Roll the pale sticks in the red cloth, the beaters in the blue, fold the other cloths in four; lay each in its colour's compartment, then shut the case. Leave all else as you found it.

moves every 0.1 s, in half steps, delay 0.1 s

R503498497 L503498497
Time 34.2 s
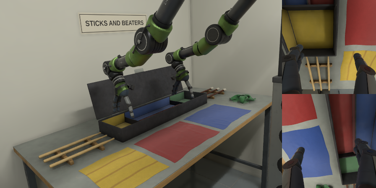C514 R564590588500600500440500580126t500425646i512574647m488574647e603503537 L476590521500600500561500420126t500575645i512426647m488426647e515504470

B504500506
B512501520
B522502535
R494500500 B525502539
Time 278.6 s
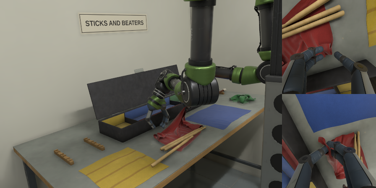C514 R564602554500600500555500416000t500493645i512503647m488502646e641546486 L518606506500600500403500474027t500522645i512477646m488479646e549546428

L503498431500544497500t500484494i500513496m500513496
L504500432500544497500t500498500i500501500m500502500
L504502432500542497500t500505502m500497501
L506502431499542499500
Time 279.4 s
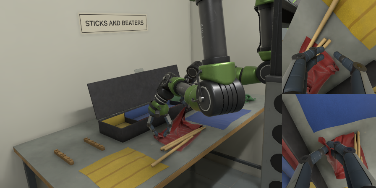C514 R563602554500600500555500416000t500493645i512503647m488502646e641546486 L519606483503600498403503525023t500521645i512480646m488481646e556545398

L504504432500544497500
L505510434499542499500
L505518437499540499500
L505528442501536499500
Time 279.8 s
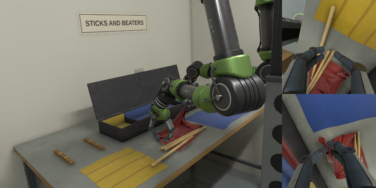C514 R563602554500600500555500416000t500493645i512503647m488502646e641546486 L520607472504600496413505549023t500521645i512480646m488481646e563540386

L504534451501532499500
L505532463503524500500
L504524475501518501500
L504514483
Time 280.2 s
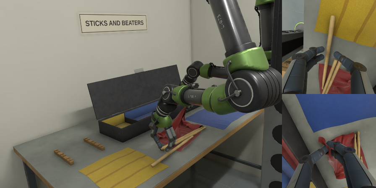C514 R564602554500600500555500416000t500493645i512503647m488502646e641546486 L521613464504600496423505564023t500521645i512480646m488481646e570537380

L501506492500504500500
hold
hold
hold
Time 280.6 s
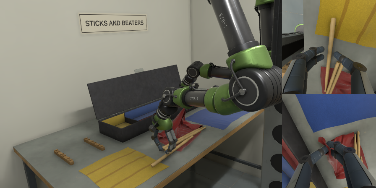C514 R564602554500600500555500416000t500493645i512503647m488502646e641546486 L521614462503600496425505566023t500521645i512480646m488481646e572536379

L504504502
L507510505501500501500
L509518510505502503500
L509522513507502505500
L509524513
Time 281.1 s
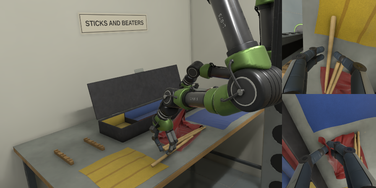C514 R564602554500600500555500416000t500493645i512503647m488502646e641546486 L521615463503600497425504566023t500521645i512480646m488481646e571536379

L508524509504500504500
L504522504
L503518503
L501514501
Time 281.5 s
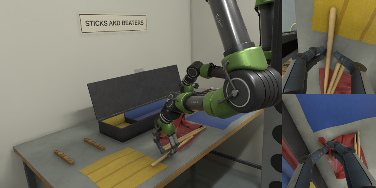C514 R564602554500600500555500416000t500493645i512503647m488502646e641546486 L523620465500600500426500567023t500521645i512480646m488481646e568536379

L501510499
hold
hold
hold
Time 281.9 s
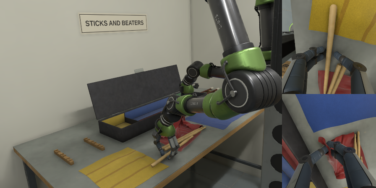C514 R564602554500600500555500416000t500493645i512503647m488502646e641546486 L523622465500600500426500567023t500521645i512480646m488481646e568536379

Lt500496500i500504500m500504500
hold
Lt500496500m500504500
Lt500496500i500504500m500504500
Lt500496500i500504500m500504500
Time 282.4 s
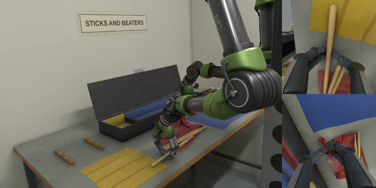C514 R564602554500600500555500416000t500493645i512503647m488502646e641546486 L522622465500600500426500567016t500517645i512484646m488484646e568536379

Lt500496500i500504500m500504500
Lt500498500i500504500m500499500
Lt500499500i500499500m500501500
Lt500495498i500502499m500504499
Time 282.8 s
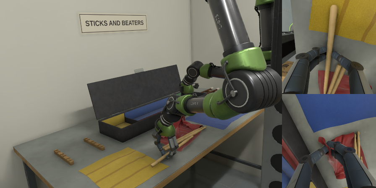C514 R564602554500600500555500416000t500493645i512503647m488502646e641546486 L522622465500600500426500567012t500515646i512486647m488486647e568536379

Lt500491497i500506498m500507498
Lt500489496i500508497m500509497
Li500508497
Li500509497m500509497
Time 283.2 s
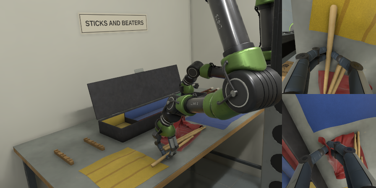C514 R564602554500600500555500416000t500493645i512503647m488502646e641546486 L523622465500600500426500567009t500513645i512487646m488487647e568536379

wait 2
L500496500i500508497
L500492500
L500484500
L500478500500498500500
L493472493500490500500
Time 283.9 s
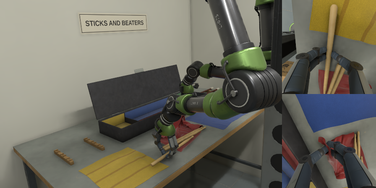C514 R563602554500600500555500416000t500493645i512503647m488502646e641546486 L522620465500600500426500567009t500513645i512487646m488487647e568536378

L484468485500482500500
L472466474500472500500
L464468468500464500500
L460472466500460500500
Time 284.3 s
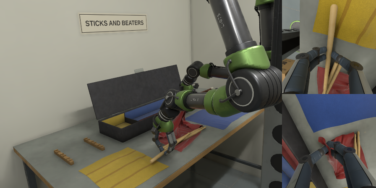C514 R564602554500600500555500416000t500493645i512503647m488502646e641546486 L520616463500600500420500560009t500513645i512487646m488487647e571535378

L459480469500458500500
L462488472499458501500
L463494474499458501500
L463496474499458501500
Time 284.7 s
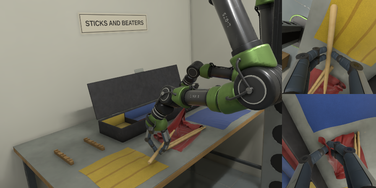C514 R564602554500600500555500416000t500493645i512503647m488502646e641546486 L512612457500600500407500536009t500513645i512487646m488487647e577536382

L465498475500456500500
L465500475500456500500
L465500475499458501500
L465500475499458501500
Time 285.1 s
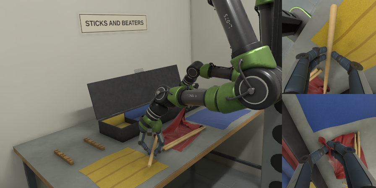C514 R564602554500600500555500416000t500493645i512503647m488502646e641546486 L507612453501600500401501514009t500513645i512487646m488487647e578537386

L465498475499458501500
L464498478500458500500
L465498475500458500500
L465500475500458500500
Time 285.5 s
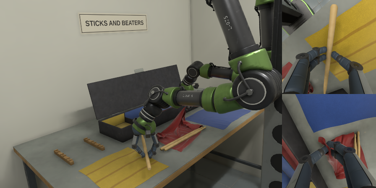C514 R564602554500600500555500416000t500493645i512503647m488502646e641546486 L501612449500600500401500489009t500513645i512487646m488487647e578539391

L465500475499458501500
L466502477499458501500
L466506480499458501500
L467512478499458501500
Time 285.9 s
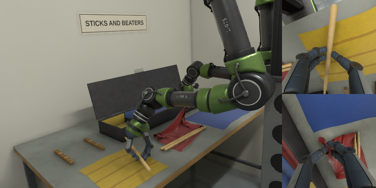C514 R564602554500600500555500416000t500493645i512503647m488502646e641546486 L494612445500600500408500462009t500513645i512487646m488487647e576541399

L467516481500458500500
L470520481500458500500
L470522484500460500500
L478524487499470501500
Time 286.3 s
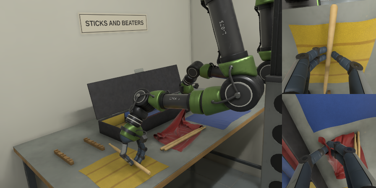C514 R563602554500600500555500416000t500493645i512503647m488502646e641546486 L488615442500600500420501440009t500513645i512487646m488487647e572544405

L488524492499482501500
L496522496
L500520497
L501518499
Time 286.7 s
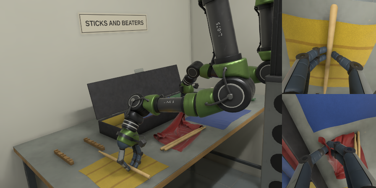C514 R563602554500600500555500416000t500493645i512503647m488502646e641546486 L486619440500600500427500432009t500513645i512487646m488487647e569544407

L501514499500500500500
hold
hold
hold
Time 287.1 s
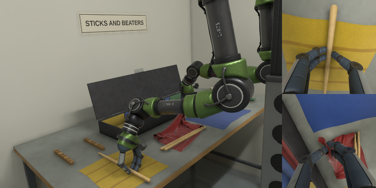C514 R563602554500600500555500416000t500493645i512503647m488502646e641546486 L486621440500600500427500432009t500513645i512487646m488487647e569544407

Lt500490496
Lt500494497i500504498m500505498
Lt500501499i500499499m500499499
Lt500506500i500495500m500495500
Lt500507501i500494501m500494500
Lt500506501i500495501m500494500
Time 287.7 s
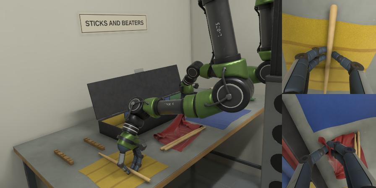C514 R563602554500600500555500416000t500493645i512503647m488502646e641546486 L486622440500600500427500432015t500517645i512484646m488484646e569544407

Lt500503500m500497500
Lt500501500
hold
Lt500499500
hold
Li500499500
L501498499
L501488499
L501478499
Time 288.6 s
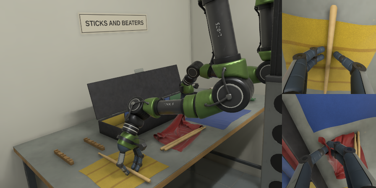C514 R563602554500600500555500416000t500493645i512503647m488502646e641546486 L486621440500600500427500432022t500520645i512481647m488481646e569544407

L501468499
L501468499
L501476499i500501500
hold
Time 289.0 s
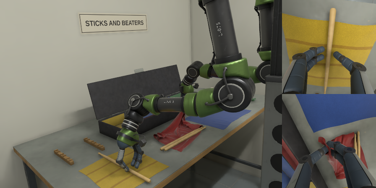C514 R563602554500600500555500416000t500493645i512503647m488502646e641546486 L486617440500600500427500432022t500520645i512480647m488481646e570544406

hold
hold
L508490506500506500500t500505500i500495500m500496500
L516478515500514500500t500508500i500492500m500493500
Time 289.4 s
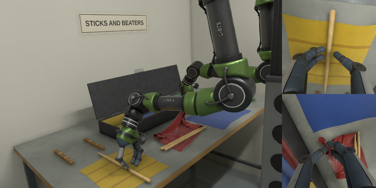C514 R563602554500600500555500416000t500493645i512503647m488502646e641546486 L486615440500600500427500432023t500521645i512481647m488480646e570544406

L530464527500526500500
L537458536500534500500
L543466542501540499500
L544478544501540499500
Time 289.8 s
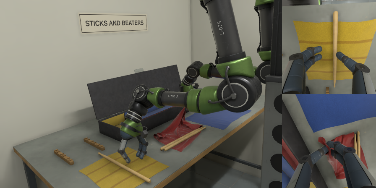C514 R564602554500600500555500416000t500493645i512503647m488502646e641546486 L491609446500600499416499446037t500528645i512474647m488474646e572543401

L544490544501542499500
L544496544500542500500
L544500544501542501500
L544500544503540500500
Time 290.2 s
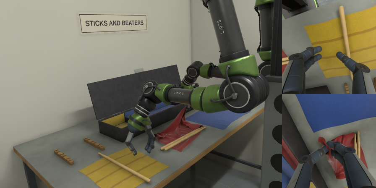C514 R563602554500600500555500416000t500493645i512503647m488502646e641546486 L498608453500600499406500466037t500528645i512473647m488474646e572542396

L544500541501540499500
L543500542501540499500
L544500544501542499500
L544500544501542499500
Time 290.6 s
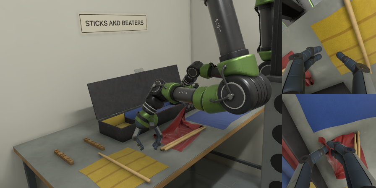C514 R564602554500600500555500416000t500493645i512503647m488502646e641546486 L505608460500600500401500489037t500528645i512473647m488474646e569541391

L546498542501542499500
L544498541500540500500
L544498544500540500500
L544500544501540499500
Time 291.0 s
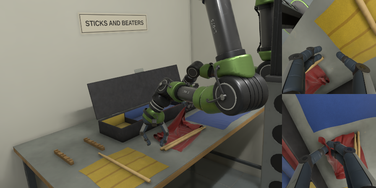C514 R564602554500600500555500416000t500493645i512503647m488502646e641546486 L513608469500600499401500517037t500528645i512473647m488474646e564541387

L544500544501542499500
L544500544501542499500
L544500544500542500500
L544500544501542499500
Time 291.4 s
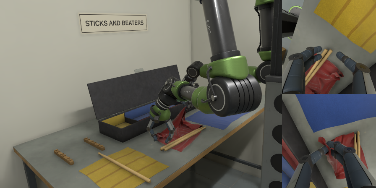C514 R564602554500600500555500416000t500493645i512503647m488502646e641546486 L521608477500600499409500541037t500528645i512473647m488474646e559541387

L547504544501540499500
L547508544501540499500
L546514542500536500500
L540518539500532500500
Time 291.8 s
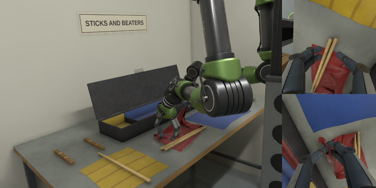C514 R564602554500600500555500416000t500493645i512503647m488502646e641546486 L528609484500600500419500559037t500528645i512473647m488474646e556542389

L537522536501526499500
L535524533501524499500
L531520526501520499500
L523516520500516500500
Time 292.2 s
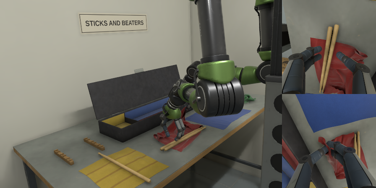C514 R563602554500600500555500416000t500493645i512503647m488502646e641546486 L534613490500600500430500571037t500528645i512473647m488474646e553543392

L514508509
hold
L503500500
hold
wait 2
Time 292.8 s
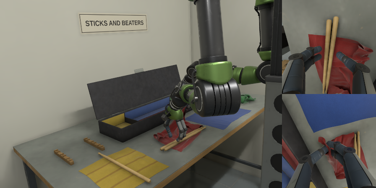C514 R564602554500600500555500416000t500493645i512503647m488502646e641546486 L536615492500600500434500575037t500528645i512473647m488474646e552544394

L504510504
L508520509
L509526510
L508526509
L507524505
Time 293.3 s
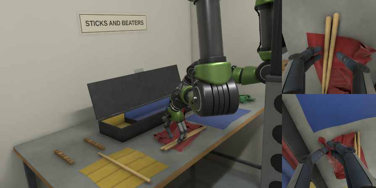C514 R564602554500600500555500416000t500493645i512503647m488502646e641546486 L537618493500600500434500575037t500528645i512473647m488474646e552544396

L504520502
L501512499
hold
hold
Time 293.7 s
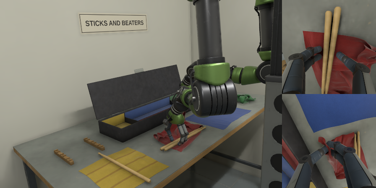C514 R563602554500600500555500416000t500493645i512503647m488502646e641546486 L538621494500600499434500575037t500528645i512473647m488474646e551545397

L501500499
hold
Lt500497500i500504500m500504500
Lt500496500i500505500m500505500
Lt500496500i500505500
Lt500496500i500505500m500505500
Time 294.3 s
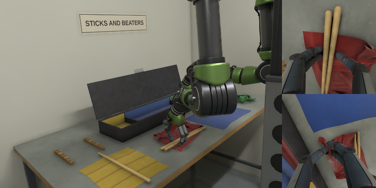C514 R564602554500600500555500416000t500493645i512503647m488502646e641546486 L538622494500600500434500575031t500525645i512477647m488477646e551545397

Lt500496500i500505500m500505500
Lt500496500i500505500
Lt500501500i500501500m500501500
Lt500495499i500505499m500504499
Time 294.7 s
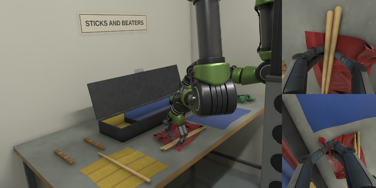C514 R564602554500600500555500416000t500493645i512503647m488502646e641546486 L538621494500600500434500575025t500523646i512480647m488480647e551545397

Lt500489496i500509497m500508497
Lt500485495i500511496m500511496
hold
Lm500510497
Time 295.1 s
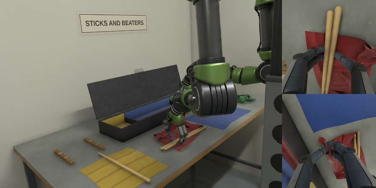C514 R564602554500600500555500416000t500493645i512503647m488502646e641546486 L538622494500600500434500575023t500521645i512481647m488481646e551545397

hold
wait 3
L500494497
L500488497
L499484499
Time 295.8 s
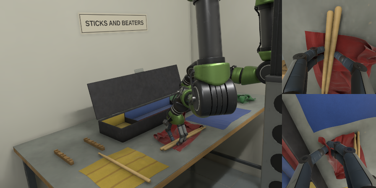C514 R563602554500600500555500416000t500493645i512503647m488502646e641546486 L538621494500600500434500575022t500521645i512482646m488482646e551544397

L500484497t500492498i500507498m500507498
L499488496t500500501i500502500m500501500
L499488496t500503502i500499501m500499501
L500490497t500501501i500500501m500500501
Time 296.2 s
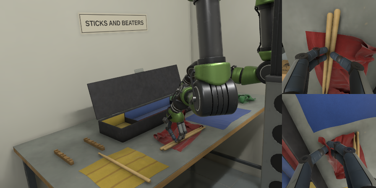C514 R564602554500600500555500416000t500493645i512503647m488502646e641546486 L537618494500600500434500575007t500512643i512488644m488488645e551544396

Lt500499500i500502500m500502500
Lt500499502i500502502m500502502
Lm500502501
Lt500499502i500502501m500503501
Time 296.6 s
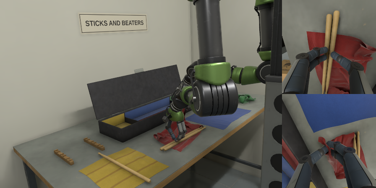C514 R564602554500600500555500416000t500493645i512503647m488502646e641546486 L537617494500600500434500575007t500513644i512489646m488488646e551544396

Lt500496500i500505500m500505500
Lt500495500i500506500m500505500
Lt500506500i500493500m500493500
L504498496m500491500
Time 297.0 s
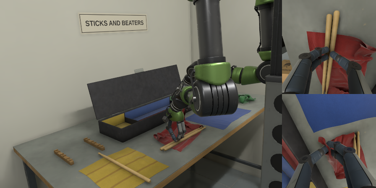C514 R563602554500600500555500416000t500493645i512503647m488502646e641546486 L537617494500600500434500575000t500510645i512493647m488493647e551544396

L506498492
L509498489t500503500
L512498487
L514498485
